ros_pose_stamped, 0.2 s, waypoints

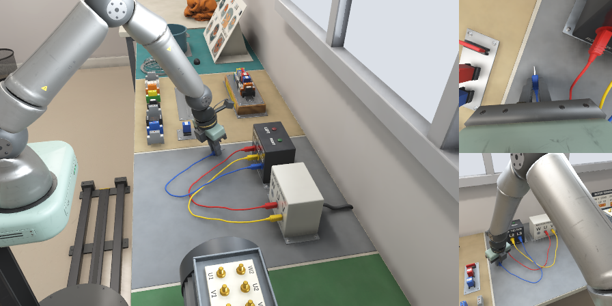R 559 207 15, 23 12 -97, 44 -90 0, 12. Base. Camera 405 -787 753, 16 79 -60, 98 -19 0
pose: {position: {x: 0.5592, y: 0.2069, z: 0.0154}, orientation: {x: -0.966, y: -0.225, z: -0.126, w: 0.031}}
gripper: {position: 0.0118}
base: {forward: 0.0000, left: 0.0000, turn_left: 0.000}

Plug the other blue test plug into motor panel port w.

pose: {position: {x: 0.5572, y: 0.1971, z: 0.0354}, orientation: {x: -0.966, y: -0.222, z: -0.128, w: 0.028}}
gripper: {position: 0.0000}
base: {forward: 0.0000, left: -0.0006, turn_left: 0.000}
